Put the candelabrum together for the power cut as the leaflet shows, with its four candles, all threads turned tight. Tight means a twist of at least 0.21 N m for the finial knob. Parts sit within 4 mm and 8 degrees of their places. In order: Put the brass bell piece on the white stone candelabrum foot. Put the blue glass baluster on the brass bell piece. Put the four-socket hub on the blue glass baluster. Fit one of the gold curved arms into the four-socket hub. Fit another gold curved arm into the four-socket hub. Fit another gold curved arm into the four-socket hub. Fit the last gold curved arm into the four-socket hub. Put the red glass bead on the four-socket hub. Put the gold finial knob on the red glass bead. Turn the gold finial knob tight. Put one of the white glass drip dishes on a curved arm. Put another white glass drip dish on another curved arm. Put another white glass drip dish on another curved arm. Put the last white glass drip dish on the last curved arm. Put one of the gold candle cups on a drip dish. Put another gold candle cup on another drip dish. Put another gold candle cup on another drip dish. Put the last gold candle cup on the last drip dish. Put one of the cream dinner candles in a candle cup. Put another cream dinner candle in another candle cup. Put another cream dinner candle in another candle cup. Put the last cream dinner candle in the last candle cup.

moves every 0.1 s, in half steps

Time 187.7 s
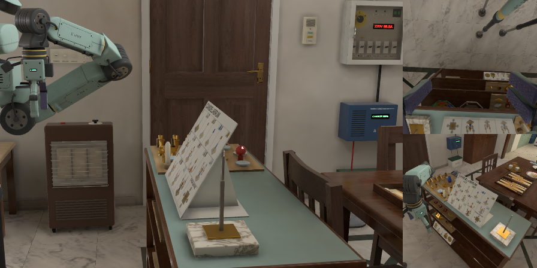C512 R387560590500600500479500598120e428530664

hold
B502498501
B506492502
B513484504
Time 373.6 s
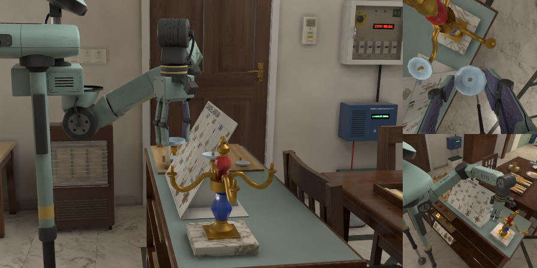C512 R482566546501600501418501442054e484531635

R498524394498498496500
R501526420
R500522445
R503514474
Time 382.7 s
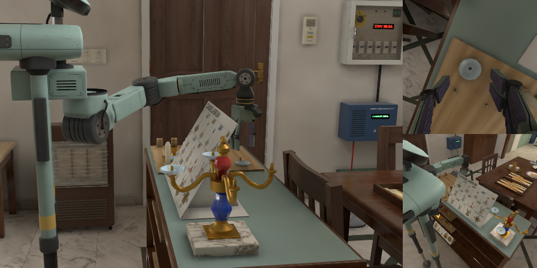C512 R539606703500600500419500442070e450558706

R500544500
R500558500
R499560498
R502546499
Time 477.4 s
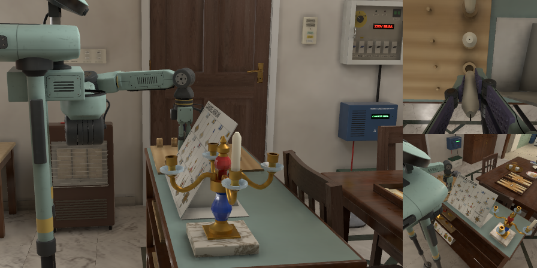C512 R484604692501600500517500401017e395554706

R462404467498502501500
R467408450
R482414431
R498426414
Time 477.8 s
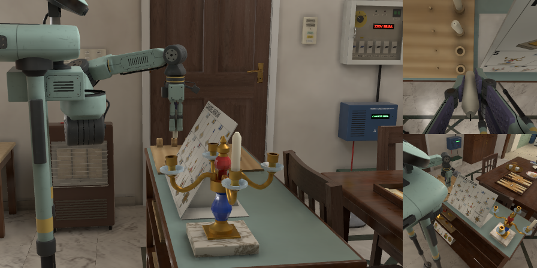C512 R477583681501600500516500401017e391543702

R513440403499502503500e550458493
R524450393e577476503
R531460394498502501500e594488506
R534464392e599484498
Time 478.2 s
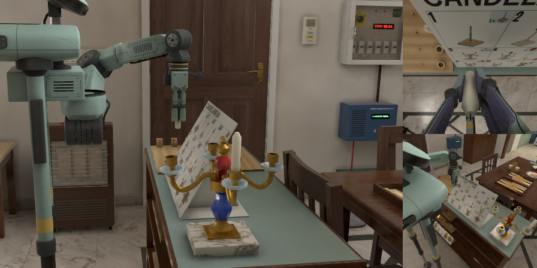C512 R481572659500600500515500401017e406537701

R535466389498502501500
R535468389e590456470
R536470391e603474470
R536472391497502499500e620494468
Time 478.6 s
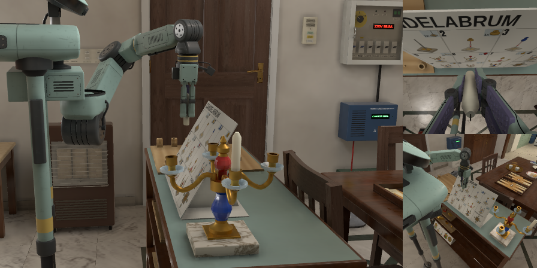C512 R489564635499600500514500401017e428529696

R537476393e620498459
R537476389498502501500e616492446
R535476389e613496436
R534474392e598490428
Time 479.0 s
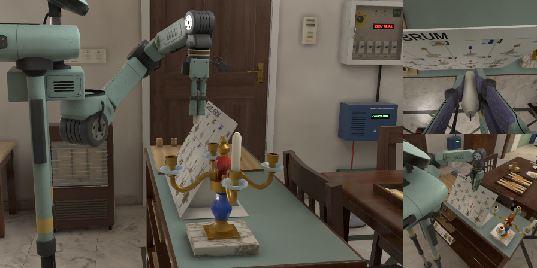C512 R497558611498600499513500401017e454527684

R535472389499502498500e596494418
R535472389499502498500e583492411
R537476393e581502405
R546482393e574504400
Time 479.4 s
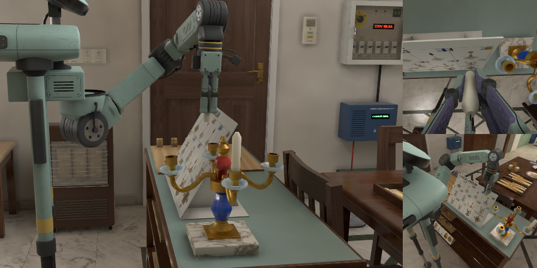C512 R505552587498600500512500401017e473526664

R556492395498502501500
R565500404
R573506409
R577514411498502496500
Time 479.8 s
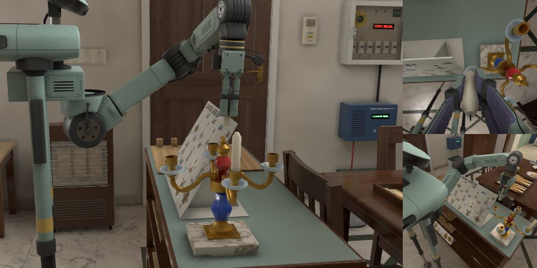C512 R518552565496600499511500401017e484526641

R581520411
R582524418
R580526426
R570528437
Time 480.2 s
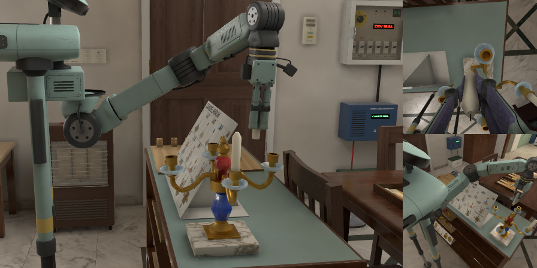C512 R533556549496600499510500401017e490530616

R550530456
R530522479
R515510495
hold
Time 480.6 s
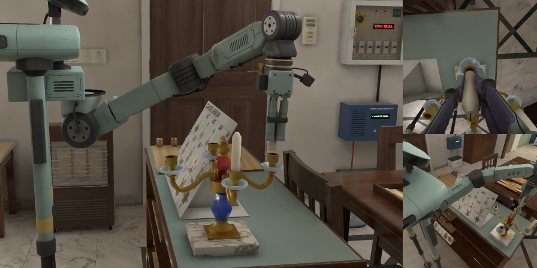C512 R542561540498600499510499401017e490533606

hold
hold
hold
hold
R501504502
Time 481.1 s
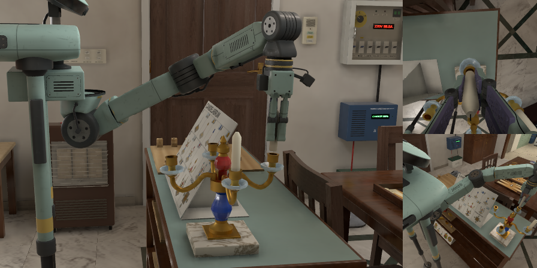C512 R542561540498600499510499401017e490533606

R503508501501500502500
R502510499
R499510498
R500510500
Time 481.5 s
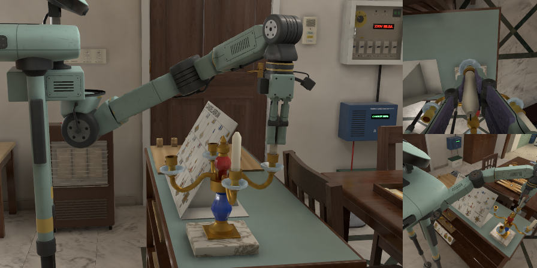C512 R542563540497600499510499401017e491534606

R500510500
R500512500
R498510501
R498510501
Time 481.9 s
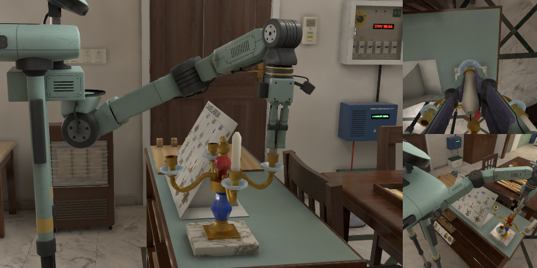C512 R542565540497600499510499400017e492535607

R500510500
R502510499
R500510500
hold
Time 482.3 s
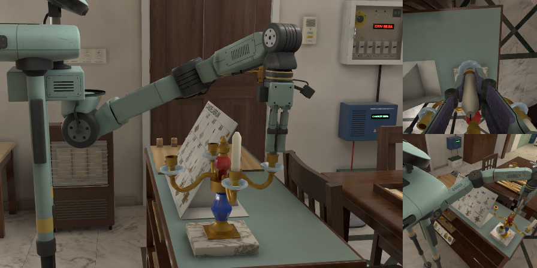C512 R542567540497600499510499401017e492536609

hold
hold
R500500500500500500519
hold
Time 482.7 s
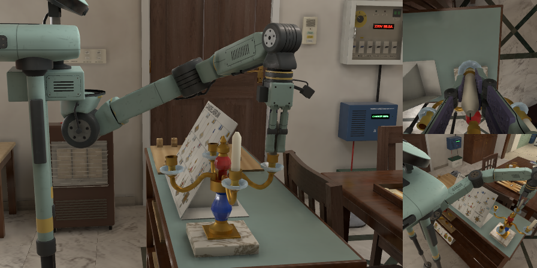C512 R542568540497600499510499401020e492536609

hold
hold
hold
hold
R497498499
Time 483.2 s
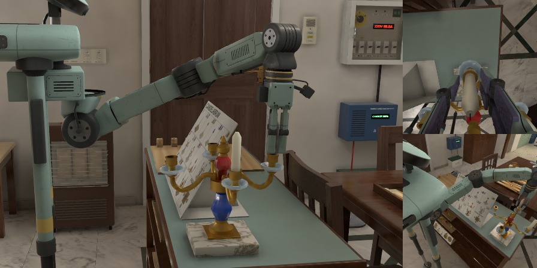C512 R542567540497600499510499401036e492536609

R477492498
R457484499
R446478508
R443480521
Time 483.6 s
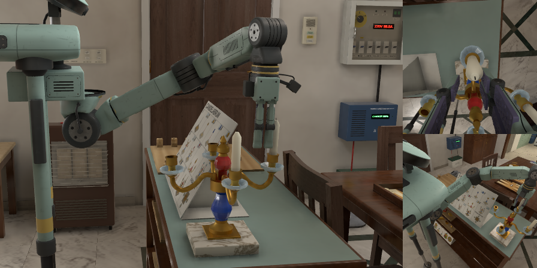C512 R533564541498600499510499401036e491533614

R436482547
R429484573e489486596
R427484591
R430486599501498502500
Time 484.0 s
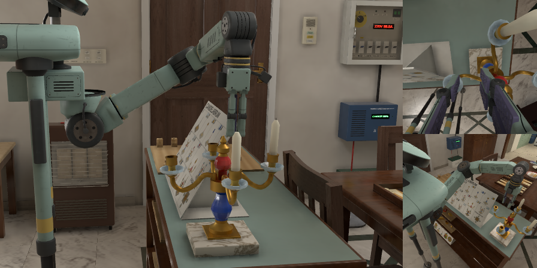C512 R517561557499600499510499401036e488530634

R439490603
R445492607
R453494614
R461498617501498502500e455518600
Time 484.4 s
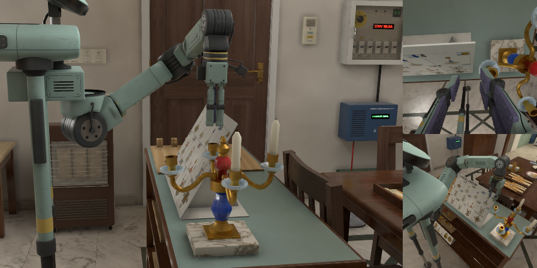C512 R506559581499600499511499401036e479529658

R468500618e453526596
R472500616502498504500e448528590
R471500619e442532586
R470500617501498502500e432528580
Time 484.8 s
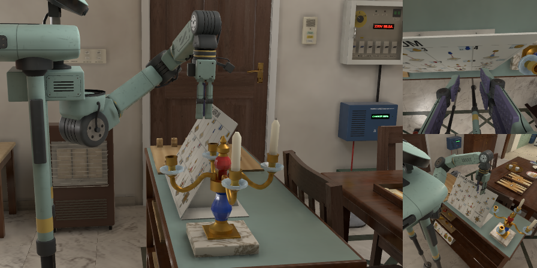C512 R499559606499600499513499401036e467535679

R469500615e411510577
R468500618503498501500e390496571
R468500618e388498561
R467500616503498501500e386498549
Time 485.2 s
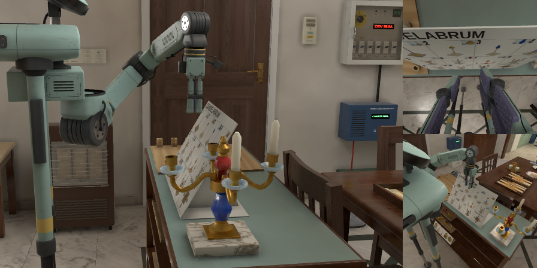C512 R492559632499600499514500401036e445537695

R469500615e378492537
R473502618500498500500e386498526
R477506618e395502518
R480510619502498499500e402500510
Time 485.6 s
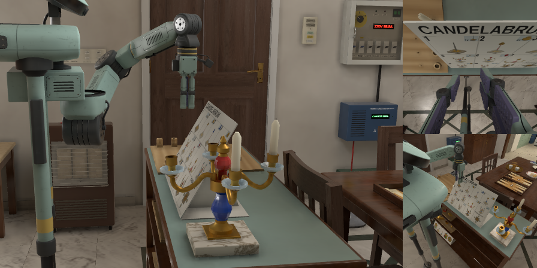C512 R487560655499600499515499401036e420537701

R483512615e420504505
R488518617503498501500e429504501
R497530613e449506500
R510540607502498499500e472520507
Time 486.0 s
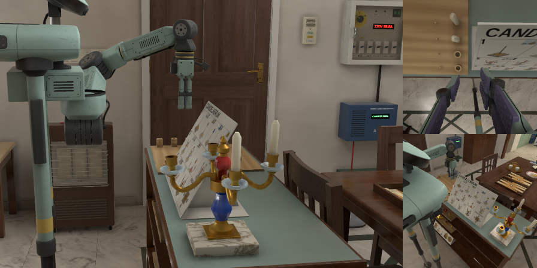C512 R485566683499600499517500401036e405538702

R530558590
R548574568
R560580537
R562582519
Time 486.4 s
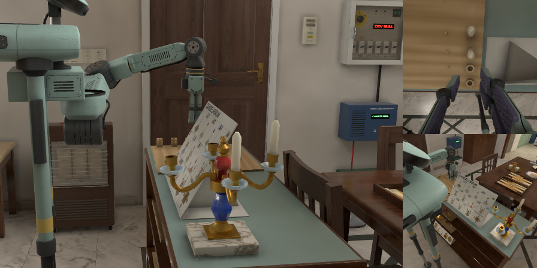C512 R495581695499600499517500402036e409546706

R549570505e531514505
R532552498e514492497
R516526497e505490497
R505508497e497496499
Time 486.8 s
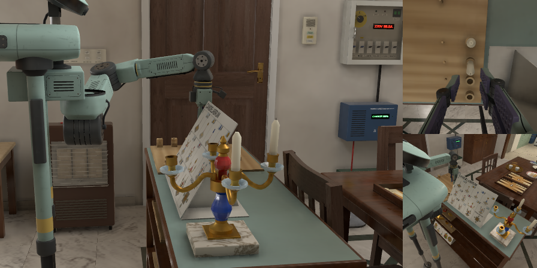C512 R501591696499600500517500401036e413547706

hold
hold
R502522499500498500500
R502548499
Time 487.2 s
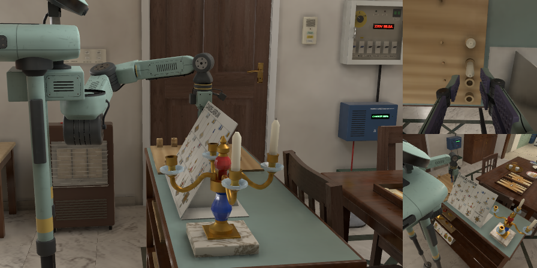C512 R501594695499600500518500402036e413547706

R500566500
R500572500499500498500
R500570500
R500568500
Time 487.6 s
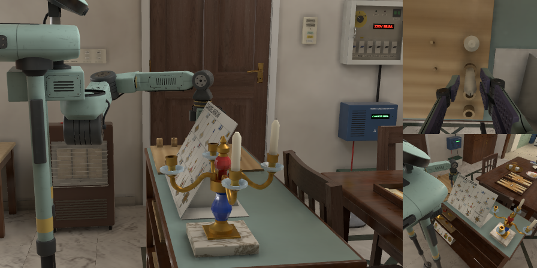C512 R501610695500600500518500402036e412555708

R500552500
R499530498
R500514500
R500504500
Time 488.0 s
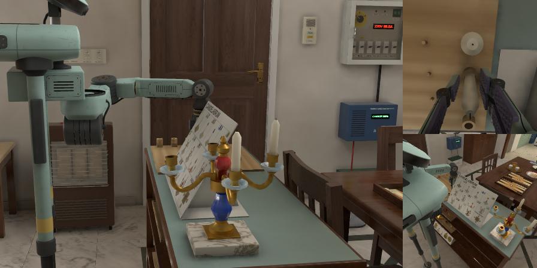C512 R501616696500600500518500402036e411558709

hold
hold
R500500500500500500475
hold
hold
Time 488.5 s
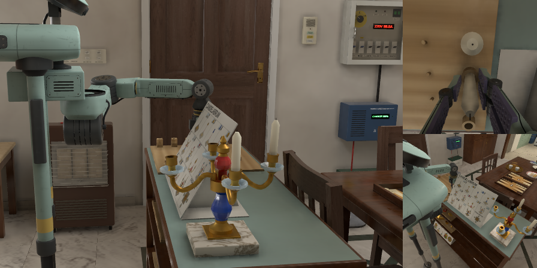C512 R501616695500600500518500402030e411558709

hold
hold
hold
hold
R500500500500500500493
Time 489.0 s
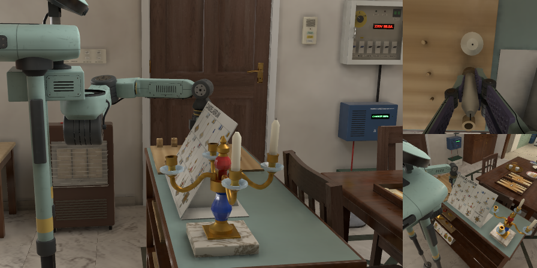C512 R501616695500600500518500402017e411558709

R500496500500498500504
R500476500
R496450502
R483432502
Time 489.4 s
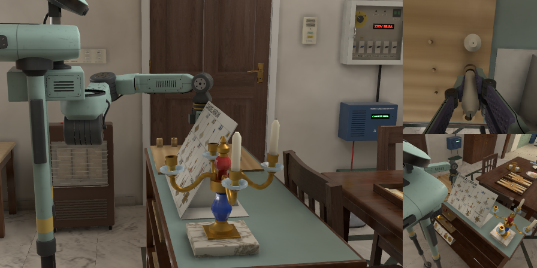C512 R500609696500600500519500402017e411556708

R465424501
R448412499500502500500
R437404493
R436404478
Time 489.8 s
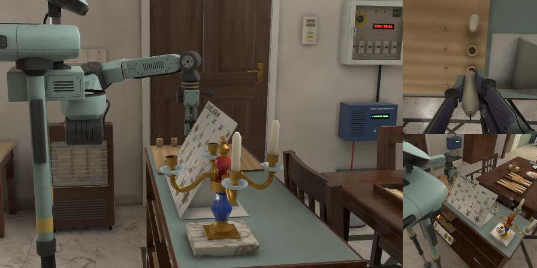C512 R488589694501600500518500402017e401547705

R442408459
R460420432
R476430409e505470488
R496446395500502500500e535484499
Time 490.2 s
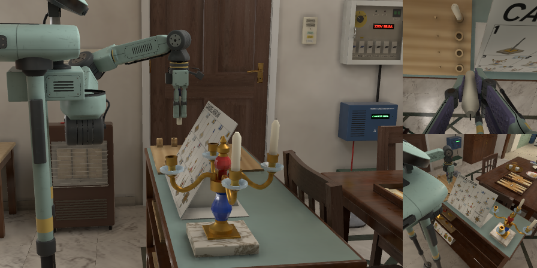C512 R481572679501600501518501402017e396538701

R512460387e560490504
R522468380e579484502
R527474382e582472491
R530480383e594478488
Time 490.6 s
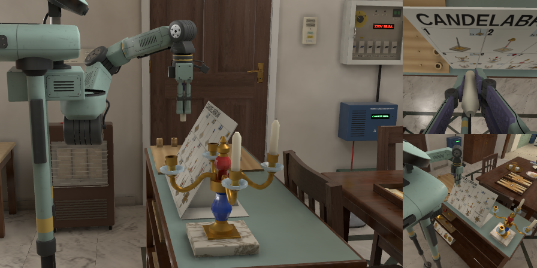C512 R485565653501600501517501402017e411534700

R532482382497502499500e600480481
R531484380e591466467
R525486381e596474464
R516488377e613494463
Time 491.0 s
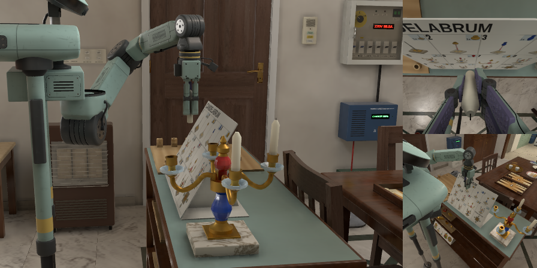C512 R491561627501600501516501401017e433528694

R508490378499502498500e616506459
R499490378e605496447
R495490376e604494434
R492490379e602504426
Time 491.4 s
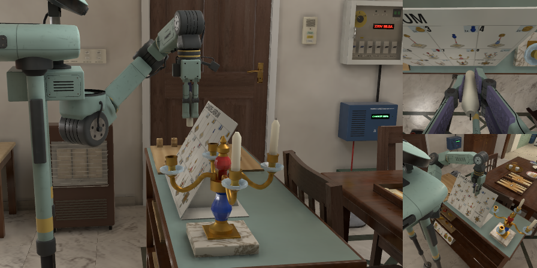C512 R491559600502600501516501401017e456527682

R489492376497502499500e594498414
R485494378e585498405
R483496377e587508395
R484498381e568502393
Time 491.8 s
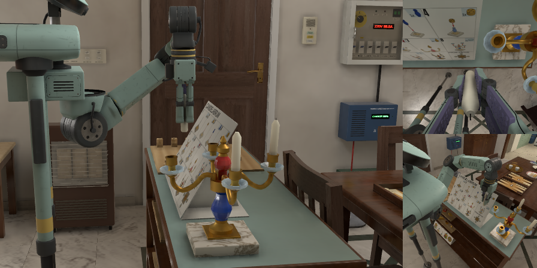C512 R487558573502600501515501401017e476527661

R485500378499500498500e559502384
R483500379e544500385
R483502379e540512381
R484506381497502499500e527510382
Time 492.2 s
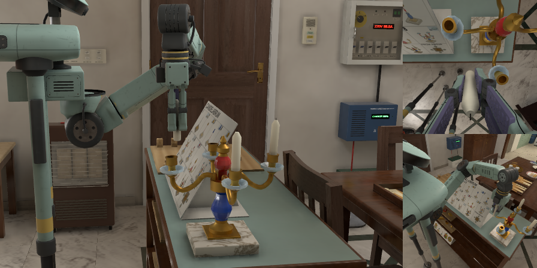C512 R483558547502600501514501401017e487527634

R487510391e510500397
R491512418e502498426
R493514445
R498510474
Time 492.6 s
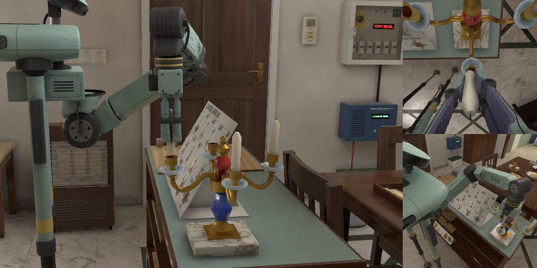C512 R481561530503600501514501401017e488527616

R501504493
hold
hold
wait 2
R503504501
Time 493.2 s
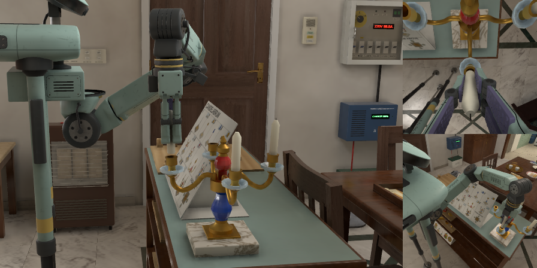C512 R481561530503600500514500401017e488528615

R503508501
R502510499
R502510499
R500510500
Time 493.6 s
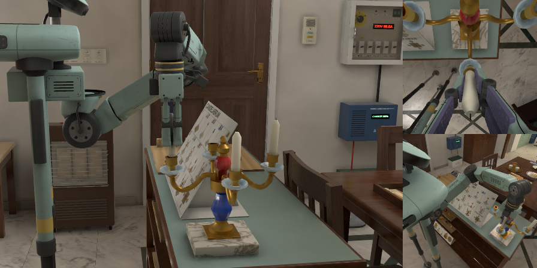C512 R482563530503600500514500401017e489528616

R500510500
R500510500
R500510500
R500510500
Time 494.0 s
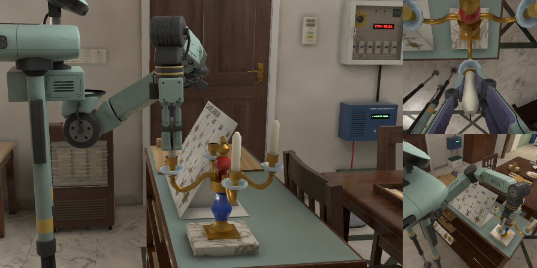C512 R482565530503600500514500401017e489529616

R500510500
R500510500
R500508500
R500504500
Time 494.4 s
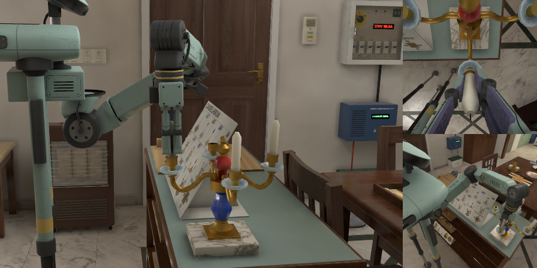C512 R482567530503600500514500401017e490530616

R500502500
hold
hold
R500500500500500500519
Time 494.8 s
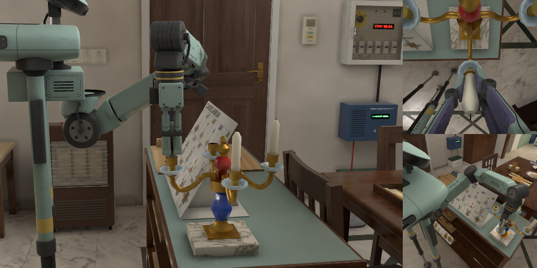C512 R482567530503600500514500401017e490530617

hold
hold
hold
hold
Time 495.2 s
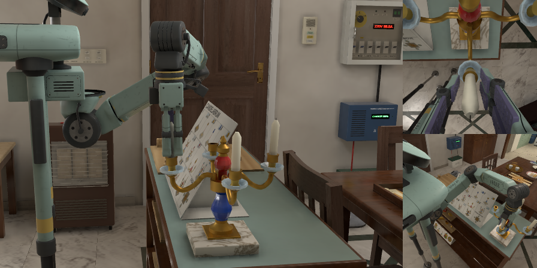C512 R482567530503600500514500401036e490530617

hold
R504498500
R524490504
R542484509
R550480520
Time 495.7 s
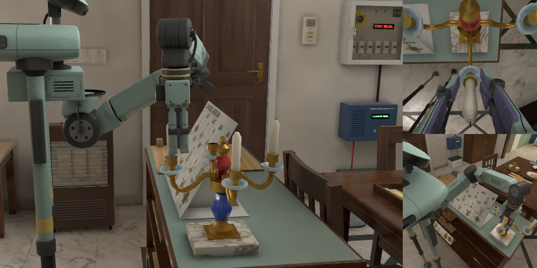C512 R487565531503600500514500401036e490530617

R551480535
R551478564
R546478591500500500500e500510578
R540480610e496514593
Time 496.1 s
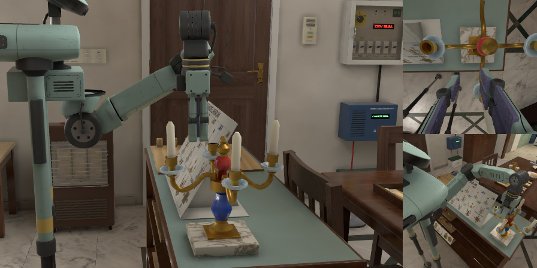C512 R497561544503600500514500401036e490531629

R530484617e490514598
R516488619e483516602
R502490619501500502500
R492494620
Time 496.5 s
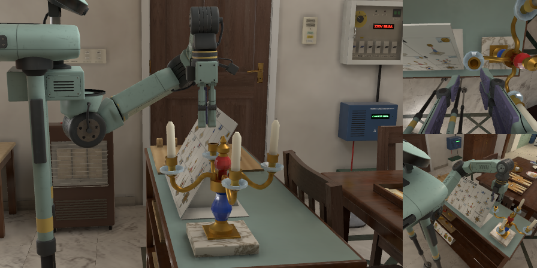C512 R502558570503600499514499401036e486535651

R483496621e444500605
R477498618e434498601
R475498617e419494599
R475500619e418502591
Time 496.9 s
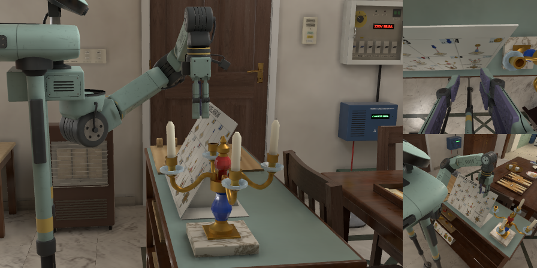C512 R497557596503600499514499401036e472535675

R477500618e407500583
R480500619502500504500e390490576
R479498617e394496565
R480498619e391500555
